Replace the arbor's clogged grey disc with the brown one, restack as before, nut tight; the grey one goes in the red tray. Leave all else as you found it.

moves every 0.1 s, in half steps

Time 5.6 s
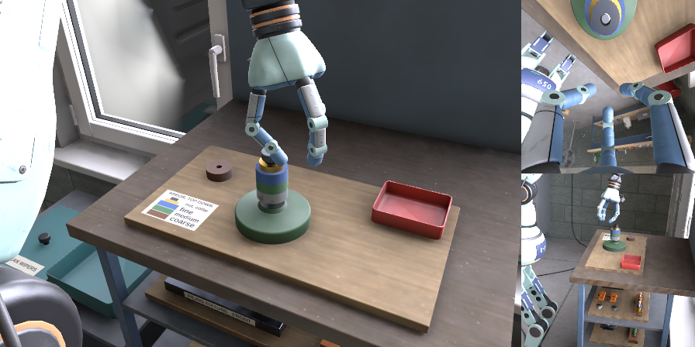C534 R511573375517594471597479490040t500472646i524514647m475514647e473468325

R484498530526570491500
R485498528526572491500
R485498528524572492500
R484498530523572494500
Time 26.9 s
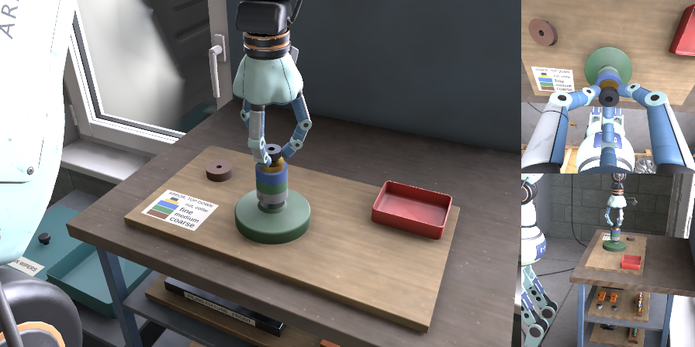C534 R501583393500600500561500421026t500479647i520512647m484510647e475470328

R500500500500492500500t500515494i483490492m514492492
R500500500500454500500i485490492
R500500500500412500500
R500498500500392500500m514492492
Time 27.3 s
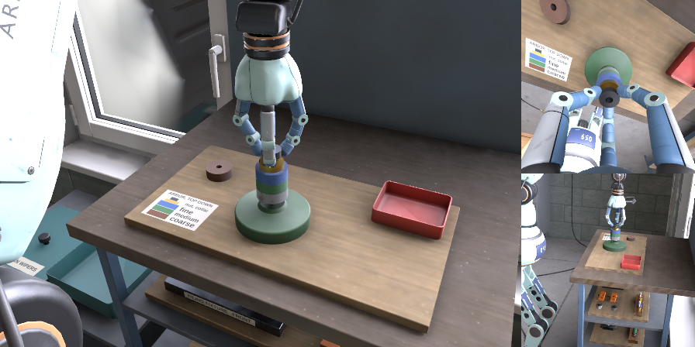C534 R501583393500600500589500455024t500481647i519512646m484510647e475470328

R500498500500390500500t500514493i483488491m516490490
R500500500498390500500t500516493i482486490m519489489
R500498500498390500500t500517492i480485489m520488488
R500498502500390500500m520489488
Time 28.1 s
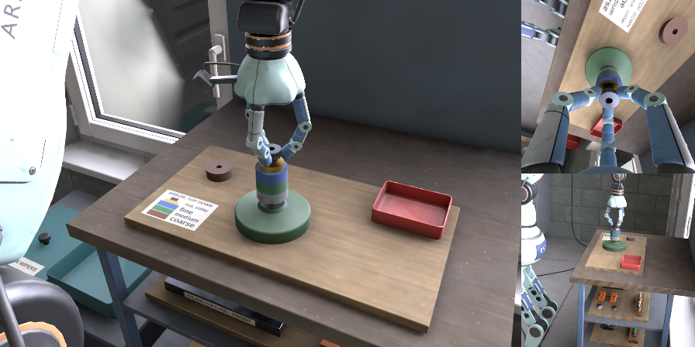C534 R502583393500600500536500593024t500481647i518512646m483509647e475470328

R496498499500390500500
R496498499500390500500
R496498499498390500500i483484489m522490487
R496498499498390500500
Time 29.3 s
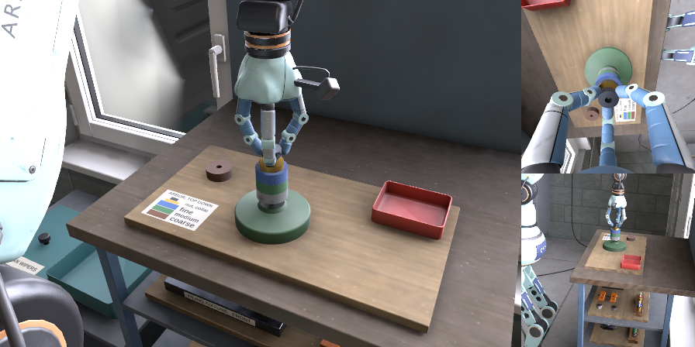C534 R502583394500600500416500446024t500480647i518510646m484509646e475470328

R499498496500396500500t500514494i487489493m517493492
R499498496498434500500t500505498i495496498m506498498
R499500496498476500500t500499500i501501500m499501500
Rt500497500i502502500m497502500
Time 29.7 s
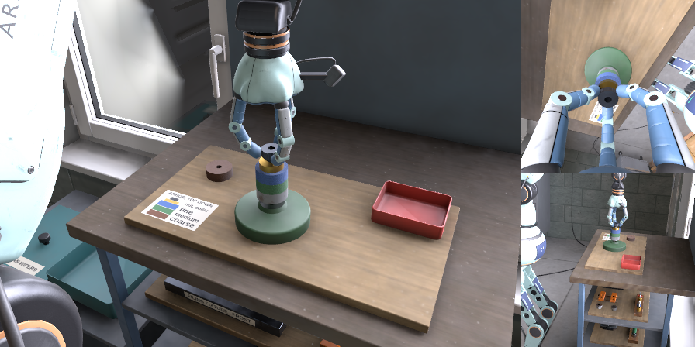C534 R501583393500600500444500417027t500478648i519511647m482509647e475470328

Rt500496500i504502500m496503500
R500500498t500494499i505503500m495504500
Ri503501500
R500500500500506500500t500498499
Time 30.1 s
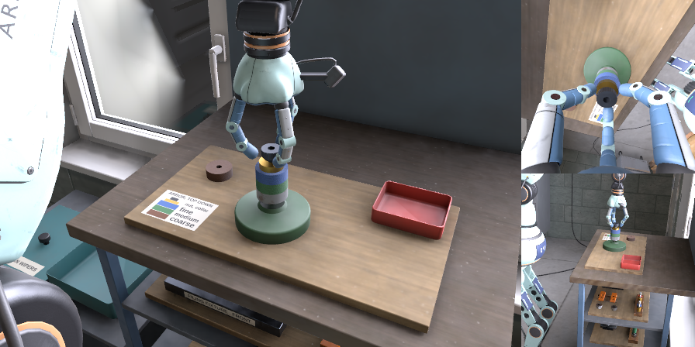C534 R502583393500600500443500418039t500472647i524513647m477513646e475470328

R500500500500542500500t500501500
R500500500502584500500
R500500500502606500500
R500500500500612500500
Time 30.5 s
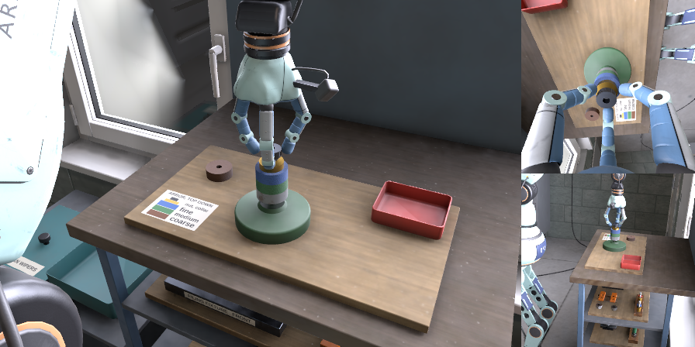C534 R501583393500600500410500457038t500473647i524513647m477514646e475470328

R500500500500610500500
R500500502500608500500
R500500500502610500500
R500500500502610500500
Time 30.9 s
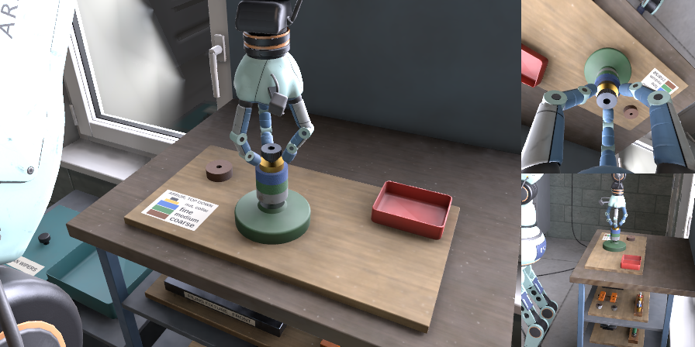C534 R501583393500600500408500538038t500473647i524513647m477514646e475470328

R500500500500612500500
R500500500500612500500
R500500500502608500500
R500500500502608500500
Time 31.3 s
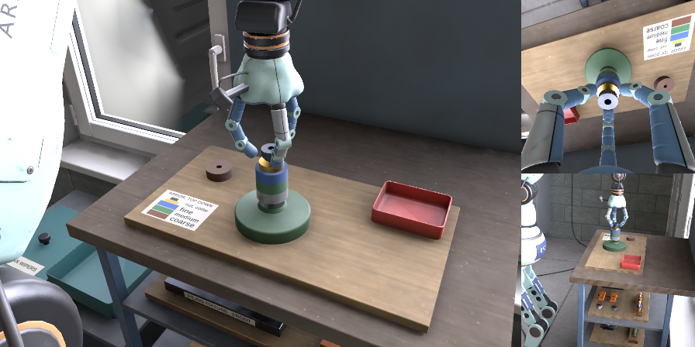C534 R501583393500600500477500597038t500473647i524513647m477514646e475470328

R500500500500610502500
R500500500500610502500
R500500500502612500500
R500500500502610500500
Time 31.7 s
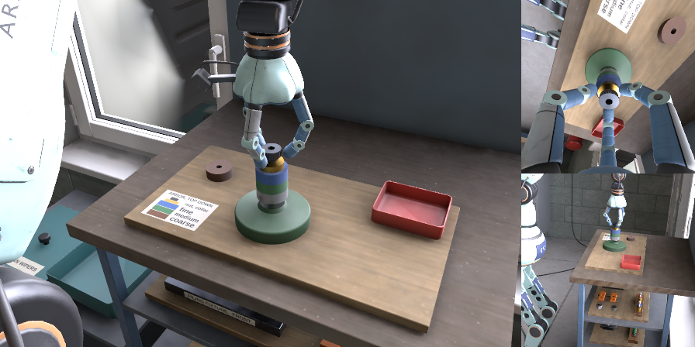C534 R501583393500600500557500582038t500473647i524513647m477514646e475470328

R500500500500612500500
R502500500500610500500
R500500500500610500500
R500500500500610500500
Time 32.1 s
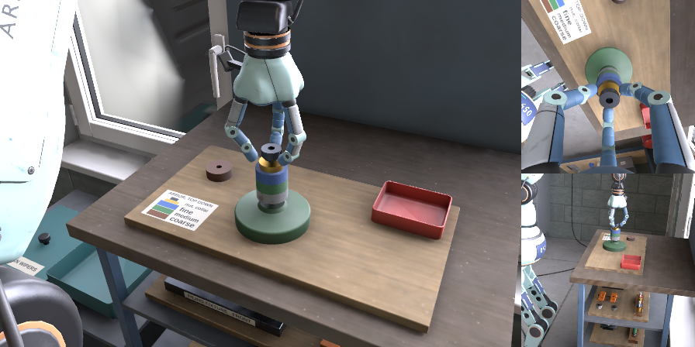C534 R501583393500600500599500513038t500473647i524513647m477514646e475470328

R500500500502610500500
R500500500502610500500t500505500i496498500m504498500
R500500500500612500500t500506500
R500500500500606500500t500506500i496498500m504497500
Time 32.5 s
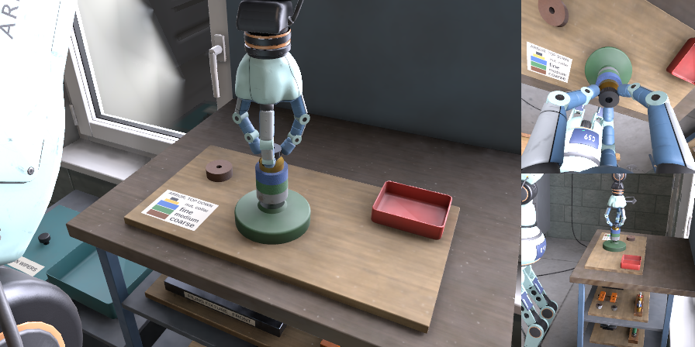C534 R502583393500600500576500435031t500478647i521512647m480512647e475470328

R500500500500566500500t500506500i496498500m504497500
R500500500500526500500t500501500i499500500m504497500
Rm504498500
R500500498t500505498i495498498m503498498
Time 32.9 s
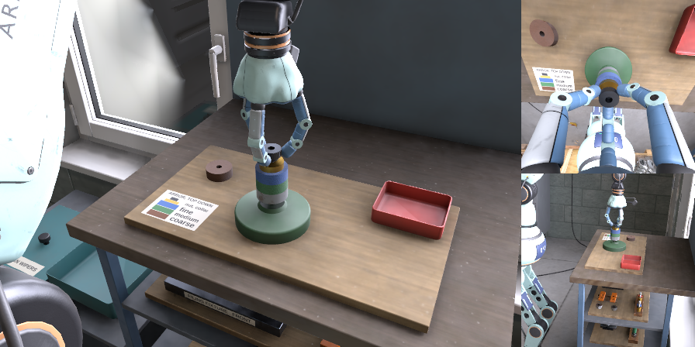C534 R501583393500600500561500421027t500479647i521511647m483510647e475470328

R500500500500494500500t500511496i488493495m509495495
R500500500500458500500t500515494i483491492m513492493
R500498500500414500500
R500498498500392500500i485490492m514493493
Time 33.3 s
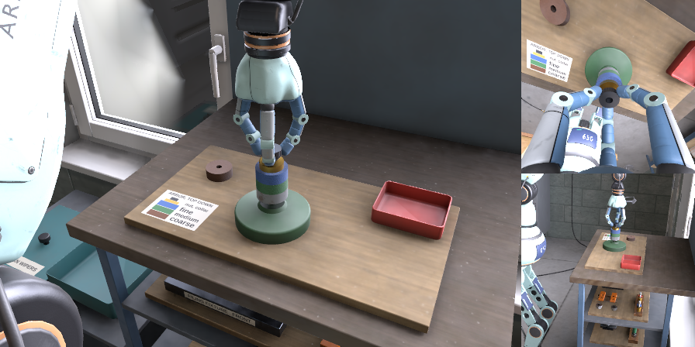C534 R501583393500600500589500454024t500481647i519512647m483509646e475470328

R500498498500392500500t500514493i484488491m516492491
R500498500500390500500t500516492i482487489m518491490
R500498500500388500500t500517492i480486488m520489489
R500498500500390500500
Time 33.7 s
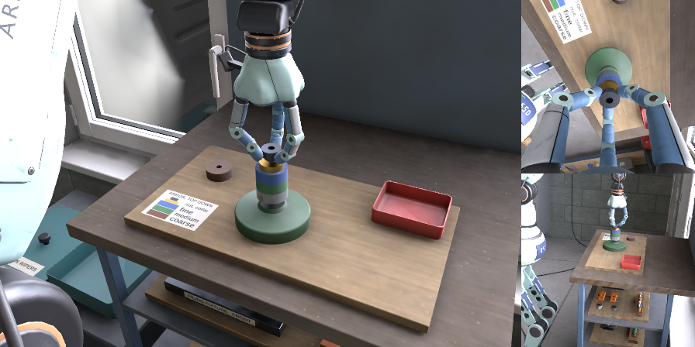C534 R502583393499600500594500535024t500482647i518512646m483510646e475470328

R500496500498390498500i480485488
R498496502498390498500
R498498502500390500500
R498496500500390502500
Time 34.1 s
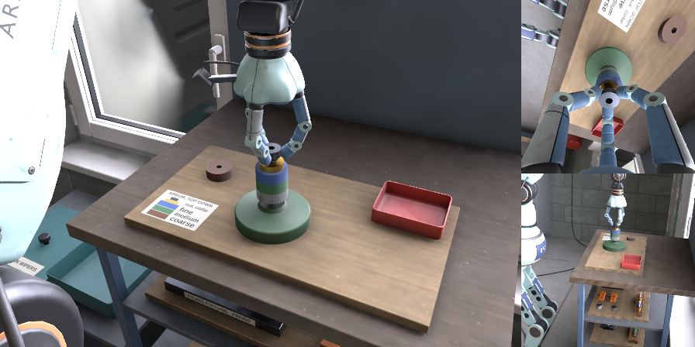C534 R502583393500600500538500593024t500481647i518512646m482509646e475470328

R498496500500388500500i482485489m521490488
R498498500498388500500
R496496499498388500500
R496496499500390500500
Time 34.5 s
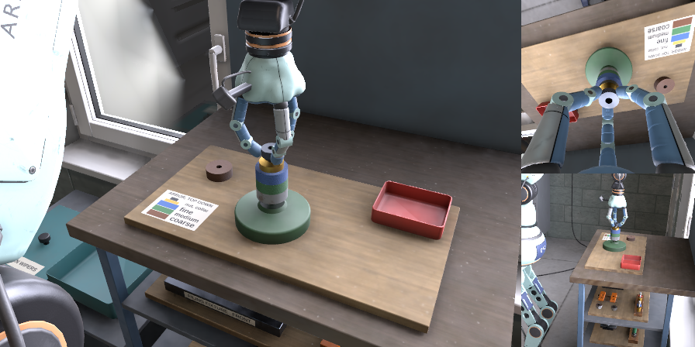C534 R502583393500600500465500594024t500481647i518511646m482509646e475470328

R496496499500390500500
R496496499498388500500
R496496499498390500500
R496496497498390500500i483485489m522491488
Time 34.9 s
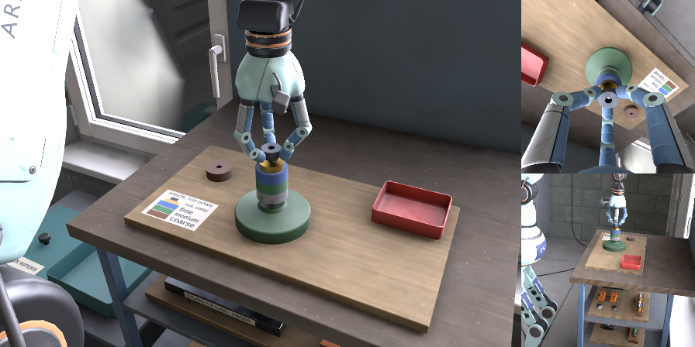C534 R502583394500600500404500528024t500481647i518511646m483509646e475470328

R496496497500390500500
R496496497500390500500
R497496495498388500500
R497496495498388500500
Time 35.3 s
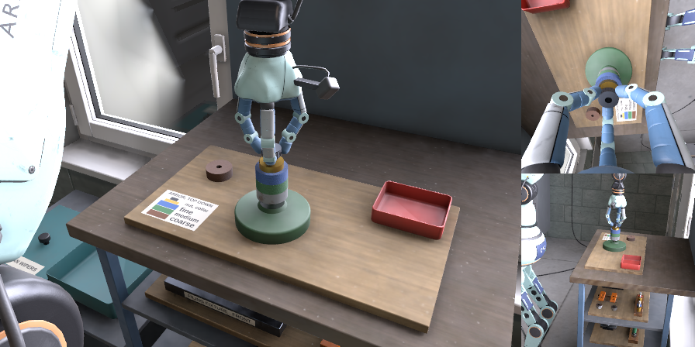C534 R502583394500600500415500447024t500481647i519510646m484510646e475470328

R497496495498394500500
R499498496498432500500
R498498498500474502500t500518491m519490489
hold
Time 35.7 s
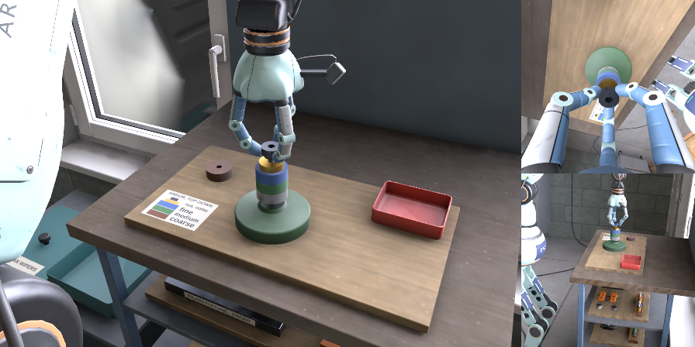C534 R501582394500600500444500417024t500480647i520509646m485510646e475469328

R501500496
Rt500515493i483490491m514491492
Rt500506498i494496498m506497498
Rt500499500i501500500m500501500
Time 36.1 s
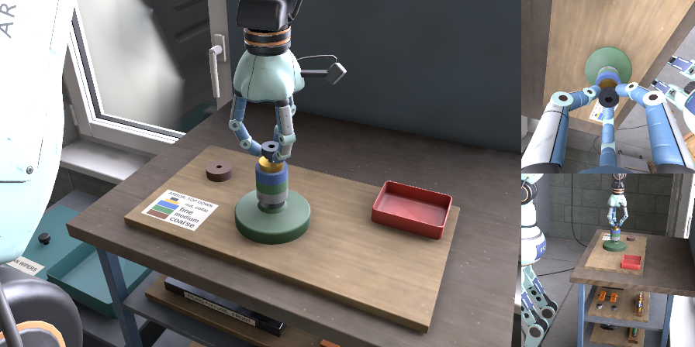C534 R501582394500600500444500417025t500480647i520509647m484510646e475469328

Rt500497500i503501500m498502500
Rt500496500i504502500m496503500
Rt500494499i504504500m494504500
Ri501503500m495502500
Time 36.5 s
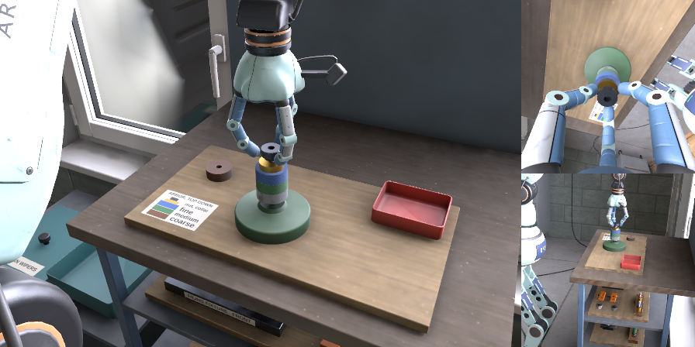C534 R502582393499600500444500417037t500473647i525512647m479513646e475469327

Rt500498499
hold
hold
R500500500500548500500
R500500500500594500500
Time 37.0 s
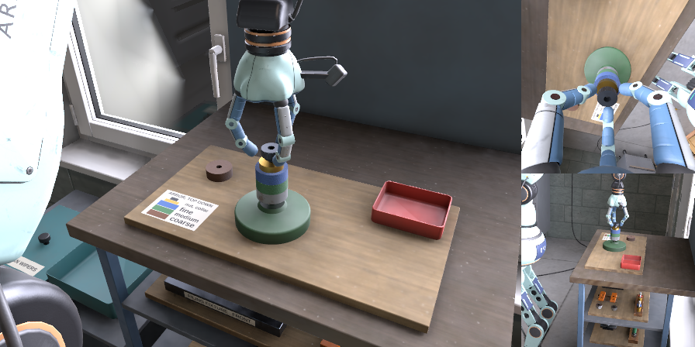C534 R502582393500600500433500426038t500473646i524513647m477514646e475469327

R500500500500610500500
R500500500500610500500
R500502500500610500500
R500502500500610500500
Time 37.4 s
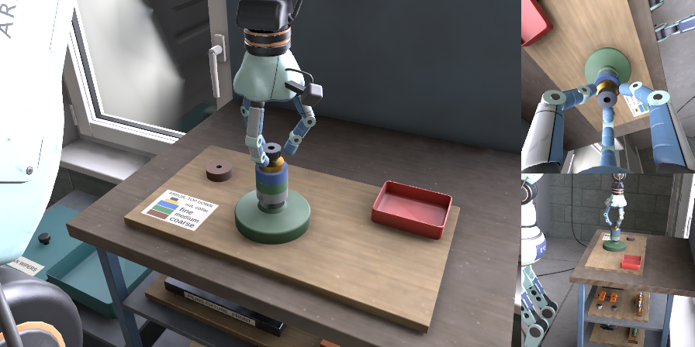C534 R502582393500600500400500501038t500473646i524513647m477514646e475469328

R500500500500610500500
R500500500500610500500
R500500500502610500500
R500502500502610500500
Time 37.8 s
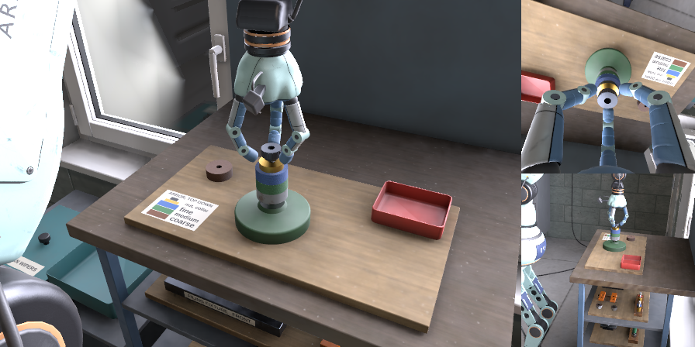C534 R502582393500600500433500575038t500473646i524513647m477514646e475469328

R500500500500610500500
R500500502500610500500t500505500i495497499m504498500
R500500502500612500500
R500502500502602500500t500505500i495498500m504498500
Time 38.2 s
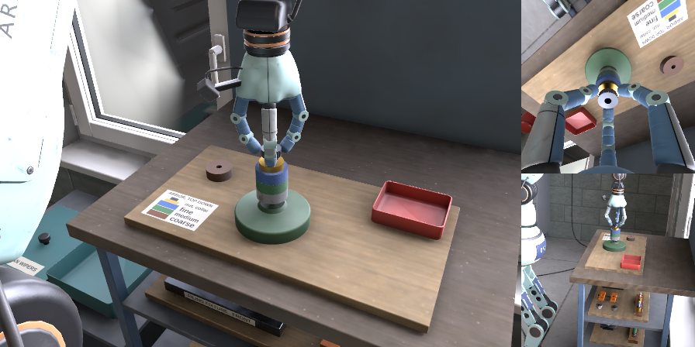C534 R502583393500600500510500599032t500476646i521511646m479512646e475470328

R500502500502564500500t500505500i496498500m504498500
Rt500505500i496498500m499500500
Rt500501500i499500500m500499500
R500500500500500500500t500505497i492495496m508494496
Rt500510495i486492493m515491493
Rt500511495i485491492m515491492
